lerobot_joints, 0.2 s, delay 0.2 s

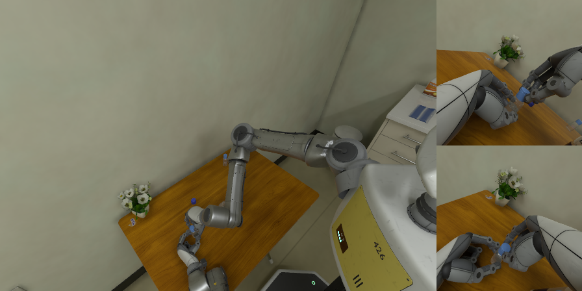R joints 58 50 -95 114 26 -88 135, 587 -228 83, 4 1 -100, 75 -67 2, 7, tips 17 42 132, 26 72 136, 6 58 132, -11 62 131. L joints 49 8 -91 60 76 20 64, 595 -222 33, -22 -94 -25, -97 23 0, 21, tips 15 -31 135, 26 -68 137, 6 -67 137, -12 -47 60. Torso joints 747. Camera 456 247 1017, 4 -74 -67, -100 -5 0
{"right_j1.pos": 58.0, "right_j2.pos": 50.4, "right_j3.pos": -95.3, "right_j4.pos": 113.9, "right_j5.pos": 26.4, "right_j6.pos": -87.8, "right_j7.pos": 134.7, "right_grip.pos": 7, "right_thumb_x.pos": 17.4, "right_thumb_y.pos": 42.1, "right_thumb_z.pos": 132.0, "right_index_x.pos": 26.4, "right_index_y.pos": 72.5, "right_index_z.pos": 136.2, "right_middle_x.pos": 5.8, "right_middle_y.pos": 58.0, "right_middle_z.pos": 132.0, "right_ring_x.pos": -11.0, "right_ring_y.pos": 62.1, "right_ring_z.pos": 130.9, "left_j1.pos": 49.1, "left_j2.pos": 8.2, "left_j3.pos": -90.9, "left_j4.pos": 59.7, "left_j5.pos": 76.2, "left_j6.pos": 20.4, "left_j7.pos": 64.3, "left_grip.pos": 20, "left_thumb_x.pos": 15.2, "left_thumb_y.pos": -30.6, "left_thumb_z.pos": 134.6, "left_index_x.pos": 25.8, "left_index_y.pos": -68.0, "left_index_z.pos": 137.3, "left_middle_x.pos": 5.5, "left_middle_y.pos": -66.6, "left_middle_z.pos": 137.4, "left_ring_x.pos": -11.5, "left_ring_y.pos": -46.9, "left_ring_z.pos": 60.2, "t1.pos": 747.2}

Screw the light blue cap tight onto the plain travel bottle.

{"right_j1.pos": 56.9, "right_j2.pos": 47.8, "right_j3.pos": -93.4, "right_j4.pos": 111.7, "right_j5.pos": 29.7, "right_j6.pos": -92.2, "right_j7.pos": 138.9, "right_grip.pos": 0, "right_thumb_x.pos": 19.2, "right_thumb_y.pos": 66.0, "right_thumb_z.pos": 122.1, "right_index_x.pos": 22.4, "right_index_y.pos": 52.1, "right_index_z.pos": 129.3, "right_middle_x.pos": 5.8, "right_middle_y.pos": 56.9, "right_middle_z.pos": 131.6, "right_ring_x.pos": -11.0, "right_ring_y.pos": 62.6, "right_ring_z.pos": 130.9, "left_j1.pos": 48.7, "left_j2.pos": 7.9, "left_j3.pos": -90.4, "left_j4.pos": 59.5, "left_j5.pos": 76.3, "left_j6.pos": 20.4, "left_j7.pos": 63.6, "left_grip.pos": 6, "left_thumb_x.pos": 20.0, "left_thumb_y.pos": -68.4, "left_thumb_z.pos": 119.7, "left_index_x.pos": 22.0, "left_index_y.pos": -44.1, "left_index_z.pos": 128.0, "left_middle_x.pos": 5.4, "left_middle_y.pos": -44.7, "left_middle_z.pos": 126.4, "left_ring_x.pos": -11.0, "left_ring_y.pos": -46.2, "left_ring_z.pos": 60.3, "t1.pos": 746.6}
